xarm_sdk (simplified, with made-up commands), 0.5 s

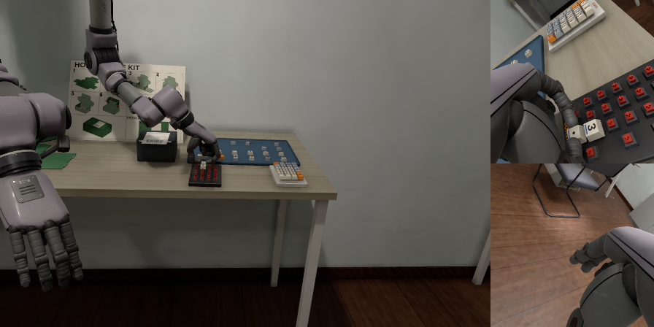R 611 -158 93, 0 0 -100, 100 0 0, 96, tips 15 -12 123, 26 105 124, 5 106 125, -16 106 122, -40 102 103. L 323 373 24, 0 0 -100, -51 -86 0, 4, tips 16 -32 108, 22 -58 110, 5 -44 70, -11 -40 63, -27 -38 57. Base. Camera 1139 -298 460, -64 67 -38, 70 71 6
right.set_servo_cartesian([611.0, -158.4, 93.2, -180.0, 0.0, 90.0])
right.set_gripper_position(850)
right.move_thumb(15.0, -12.0, 123.1)
right.move_index(25.9, 105.4, 124.4)
right.move_middle(5.0, 106.3, 125.3)
right.move_ring(-16.1, 106.2, 121.7)
right.move_little(-39.7, 102.0, 103.2)
left.set_servo_cartesian([322.6, 373.4, 24.3, 179.9, -0.2, -30.7])
left.set_gripper_position(31)
left.move_thumb(15.5, -32.4, 108.4)
left.move_index(21.9, -58.1, 109.5)
left.move_middle(5.0, -43.8, 70.3)
left.move_ring(-11.4, -40.2, 63.0)
left.move_little(-27.3, -38.4, 56.7)
base.move(0.0, 0.0, 0.0)

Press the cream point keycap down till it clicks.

right.set_servo_cartesian([611.1, -158.3, 93.2, -180.0, 0.0, 90.0])
left.set_servo_cartesian([322.5, 373.4, 24.2, 179.9, -0.3, -30.7])
left.set_gripper_position(69)
left.move_thumb(15.5, -29.7, 108.4)
left.move_index(22.0, -61.3, 109.6)
left.move_middle(5.0, -43.7, 71.1)
left.move_ring(-11.3, -40.2, 62.9)
left.move_little(-27.0, -38.5, 56.6)
base.move(0.0, 0.1, 0.0)
